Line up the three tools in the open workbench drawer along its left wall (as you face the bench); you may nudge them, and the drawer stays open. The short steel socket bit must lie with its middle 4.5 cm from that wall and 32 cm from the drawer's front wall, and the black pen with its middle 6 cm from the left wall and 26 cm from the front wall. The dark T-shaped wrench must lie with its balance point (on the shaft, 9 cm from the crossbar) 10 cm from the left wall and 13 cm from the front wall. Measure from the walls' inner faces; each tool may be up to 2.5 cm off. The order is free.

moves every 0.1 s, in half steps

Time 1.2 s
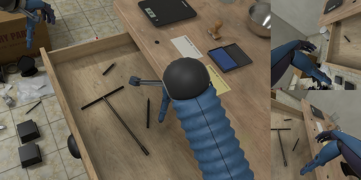C554 R538645348500600500531500595116t515473639i523611642m506611642r489611637e577644223 L438653412500600500469500405116t515527639i523389642m506389642r490388637e310630401

R498496500 L498496500
L504502501500504500500t500497501i500504500m500504500r500504500
L512508502500512500500t500494502i500507500m500507500r500507500
R496496497 L522518504500524500500t500491502i500510500m500510500r500510500
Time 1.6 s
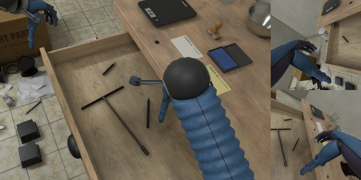C554 R539645348500600500531500595116t515473639i523611642m506611642r489611637e577644223 L440654412499600500463500407112t515522640i523395642m506395642r490394637e311631401

L531526507500532500500t500490501i500510500m500510500r500510500
L539532511498536500500t499492503i500510500m500511500r500510500
L541534509498538498500t499491501i500510500m500511500r500510500
L541534509500540498500t500489500i500510500m500511500r500511500e514522498
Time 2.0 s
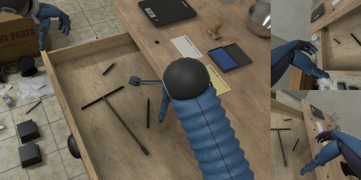C554 R538645348500600500531500595116t515473639i523611642m506611642r489611637e577644223 L448662414499600499440499420086t515509643i523409642m506409642r490408637e313635401

L541534509500540498500t500495498i500511500m500510500r500511500e518520499
L541532509500538498500t500497499i500511500m500510500r500511500e522520500
L541536509498538500500t500496500i500511500m500510500r500510500
R498496500 L541534509500540500500t500492499i500510500m500511500r500510500
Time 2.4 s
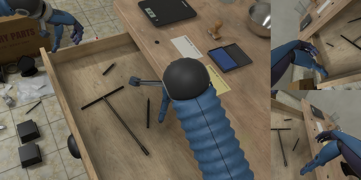C554 R538645347500600500531500595116t515473639i523611642m506611642r489611637e577644223 L456669416498600499422498437071t514507643i523421642m506421642r490420637e317639401

L541534509500540498500t500491500i500510500m500511500r500510500
L539536509500538498500t500493501i500505500m500505500r500505500
L539534509500538498500t500492501i500505500m500505500r500505500
L539534509500538500500t500491501i500504500r500504500
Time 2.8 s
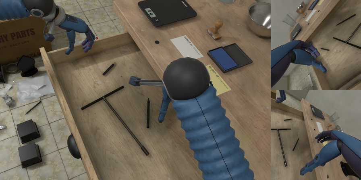C554 R538645348500600500531500595116t515473639i523611642m506611642r489611637e577644223 L466678419498600500406498466048t515494644i523431642m506432642r490430637e323643401

L539536511498538500500t500490501m500503500
L541536509498540500500t500499500m500501500
L539534509500540498500t500492501i499506498m500504499
L539532509502538498500t500499500i501500500m500501500e556516495
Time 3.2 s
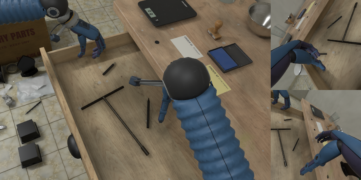C554 R539645348500600500531500595116t515473639i523611642m506611642r489611637e577644223 L475686421498600500400498494035t515486645i522437641m506435642r490433637e332648400

L539534509500538500500t500496500i500498500m500499500
L541534509500538500500t500496500i500501500m500500499
L541536509500540500500t501484501i499508498m500504499
L539534511502540500500t500499500i500499501m500499501
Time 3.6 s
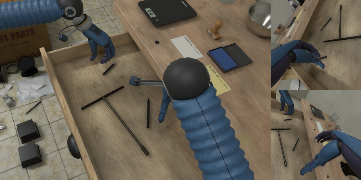C554 R539645348500600500531500595116t515473639i523611642m506611642r489611637e577644223 L483693423497600500402497519028t515480645i523438641m506436641r490433637e344651399

L539534511502538500500m500498501
L537534510500538500500
L537532510500536500500
L531526509502530500500
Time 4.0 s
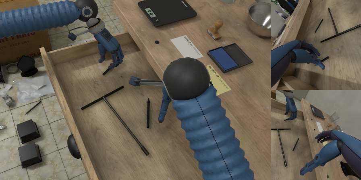C554 R539645348500600500531500595116t515473639i523611642m506611642r489611637e577644223 L492702426497600501412497547034t515483645i523434643m506434642r490433637e359654395

L523518506502522500500
L511508504500514500500
hold
hold
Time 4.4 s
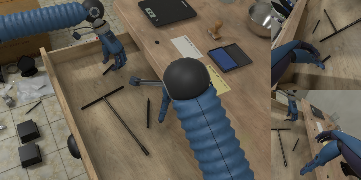C554 R538645348500600500531500595116t515473639i523611642m506611642r489611637e577644224 L495704427497600501416497555034t515483645i523434643m506434642r490433637e367655393

hold
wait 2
L498494498
L496492497
hold
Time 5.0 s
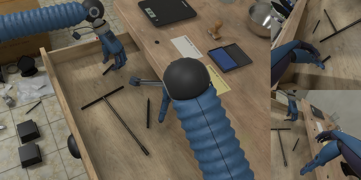C554 R539645348500600500531500595116t515473639i523611642m506611642r489611637e577644224 L495704427497600501416497555034t515483645i523434643m506434642r490433637e366655394

hold
L498496500
hold
Le508492499
Le505472507
Le502454513
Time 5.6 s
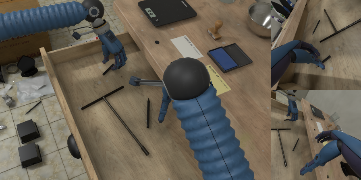C554 R538645348500600500531500595116t515473639i523611642m506611642r489611637e577644224 L495704427497600501416497555034t515483645i523434643m506434642r490433637e366652395

Le504444513
Le507444509
Le509442508
Le511444506
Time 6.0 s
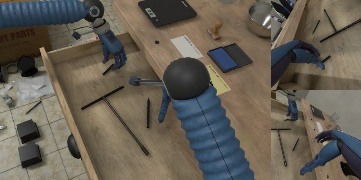C554 R538645348500600500531500595116t515473639i523611642m506611642r489611637e577644224 L495704427497600502416496555034t515483645i523434643m506434642r490433637e365639398

Le513446504
hold
Le513488496
hold
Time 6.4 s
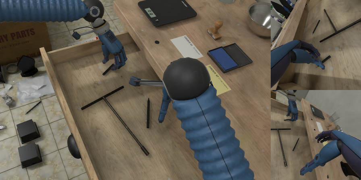C554 R538645348500600500531500595116t515473639i523611642m506611642r489611637e577644224 L494704427497600501416497555034t515483645i523434643m506434642r490433637e365631399

hold
hold
hold
L498506500t500498500i500503500m500502500r500502500
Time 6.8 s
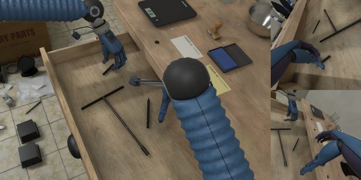C554 R538645348500600500531500595116t515473639i523611642m506611642r489611637e577644224 L495704427497600501416497554034t515483645i523434643m506434642r490433637e365631399

L500516498t500496500i500506500m500505500r500505500
L500522498t500496500i500506500
L498518500t500495500i500506500m500505500r500506500
L496514499t500493499i500506499m500505500r500505500
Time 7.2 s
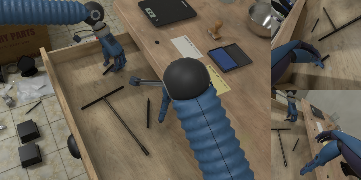C554 R539645348500600500531500595116t515473639i523611642m506611642r489611637e577644224 L495708427497600501416497555024t515479645i523441643m506439642r490438637e366634398

L496510499t500491499i500506499m500505500r500505500
Lt500496500i500505500m500505500r500505500
Lt500497500m500505500r500505500
Lt500492500i499503499m500502499r500506500
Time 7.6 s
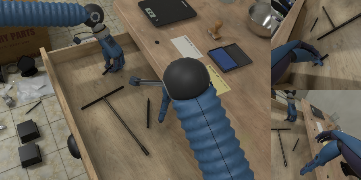C554 R538645348500600500531500595116t515473639i523611642m506611642r489611637e577644224 L495710427497600501416497555010t515471644i523447642m506446642r490445637e366635398

Lt501482499i499507496m500503498r500505500
Lt502478498i498510495m500504497
Lt502483498i499509496m500504498r500503499
Lt501484498r500504498
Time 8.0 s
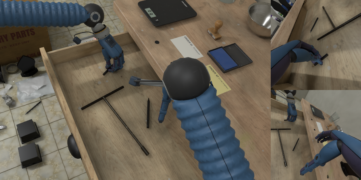C554 R538645348500600500531500595116t515473639i523611642m506611642r489611637e577644224 L495710427497600501416497555004t515467644i523448641m506447641r490448638e366635398

L500498500500496500500t501486498i499508497m500503499
L501498504500490500500t501488499i499506498m500502500r500503499
L503496509502482500500t501491500i499504499m500501501r500502499
L504496515502474498500t501494500i499503499m500499501e502490502
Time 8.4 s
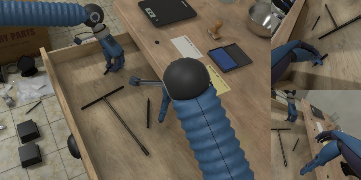C554 R538645348500600500531500595116t515473639i523611642m506611642r489611637e577644224 L495710428497600501414496550005t515468644i523448642m506447641r489449638e366634398

L503498517500468498500t500496500i499502499e502488502
L505498519500464500500t500497500i499501500m500499500r500501500
L505496521500462500500t500497500i500502500r501500500
L507498519500462498500t500495500i500503499
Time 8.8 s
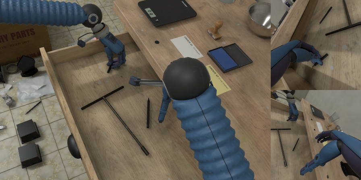C554 R538645348500600500531500595116t515473639i523611642m506611642r489611637e577644224 L497710432496600500403496525007t515469644i523447642m506446642r490450637e364630399

L505498521500462498500m500501500r500501500
L505498521500462500500i499504499r499501499e514474498
L505496521500462500500t500494500
L507496519502462500500
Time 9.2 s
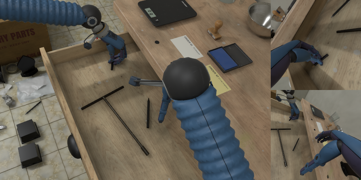C554 R538645348500600500531500595116t515473639i523611642m506611642r489611637e577644224 L498710436496600499400496501007t515469644i523448642m506446642r489449637e365624399

L507496519502462500500t500494500i500502499
L507496519502462498500t500495499e530468493
L507496521500462498500t500495500r501500500e532464489
L505498521500462500500
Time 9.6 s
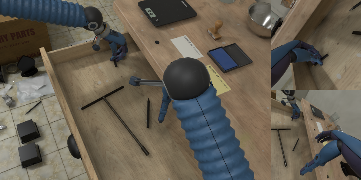C554 R538645348500600500531500595116t515473639i523611642m506611642r489611637e577644224 L500710441497600498404497471007t515468644i523447642m506446642r489449637e369615398

L507498519503468496500t500497500i499501499
L511496520508480487500t500498500i500501500
L511496518512490478500t500496500i499502499m500501499e489514502
L510494512515496470500t500493500i499504499e470534511
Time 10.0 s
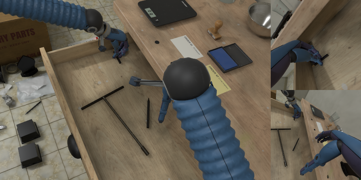C554 R539645348500600500531500595116t515473639i523611642m506611642r489611637e577644224 L502710445503600501410503456007t515469644i523447642m506446642r490449637e370611398

L507494505516500466500e459552515
L508496499516502466500t501494500m500501500e451578514
L510496500516500466500e446610509
L508500501513500470500t501497500i500501500m500502500e451628502
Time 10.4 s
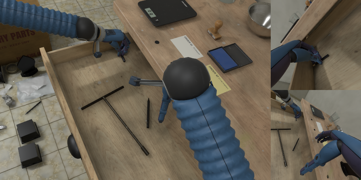C554 R538645348500600500531500595116t515473639i523611642m506611642r489611637e577644223 L506709448525596513414528457001t515465644i522450642m506447642r490449637e359624401

L506500503513500474500t500499500m500501500r499499500e460622495
L505498505512500478500t500500499
L504498503509500483500t500501499
R498494498 L504496503504500490500
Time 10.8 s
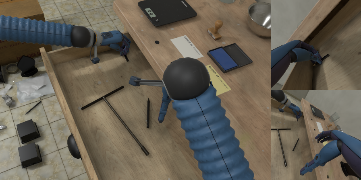C554 R538645348500600500531500595116t515473639i523611642m506611642r489611637e577644224 L509709449542588521421547461000t515464643i522450642m506448642r489448637e351645400

L504496503t500505501i501497501r500499501
L504496503
L502496502
L500496500
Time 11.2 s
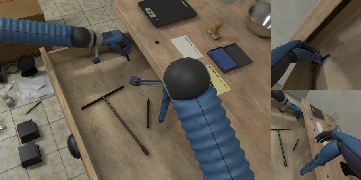C554 R539645347500600500531500595116t515473639i523611642m506611642r489611637e577644223 L510709449543588521422548461006t515469644i523447643m506448642r489447638e352646399

hold
hold
Lt500501499
Lt500504500i500498500m500497501r500498500
Lt500507500i500496500m500495501r500495500
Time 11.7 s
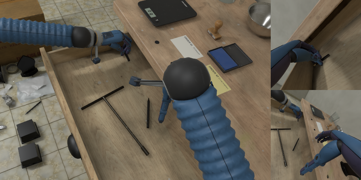C554 R539645347500600500531500595116t515473639i523611642m506611642r489611637e577644223 L510709449543588521422548461008t515469644i523446643m506446642r489446638e352646399

Lt500507500
Lt500507500m500498500
Lt500507500
hold
L496498497t500507500i500499500m500499500
L491490482t500511500i500496500m500496500r500496500
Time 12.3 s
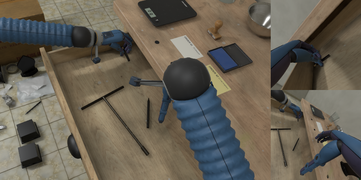C554 R539645347500600500531500595116t515473639i523611642m506611642r489611637e577644223 L510708449543588521422548461014t515473644i523443643m506443642r489442638e352646399

L486482463t501515499i500493500m500493500r500493500
L485474433497498506500t501515499i500492500m500492500r500492500
L487468409493494515500t500505500
L490470393490492521500t499499500e509460506
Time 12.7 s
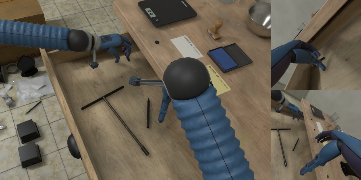C554 R538645348500600500531500595116t515473639i523611642m506611642r489611637e577644223 L508705440540589520421545459037t516488644i523435643m506435642r489434638e347646400

L490478389488492522500t499496500e519458505
L495484386488494522500e526462502
L497490386488494522500t500498500e535470500
L497492386486492522500e545474496
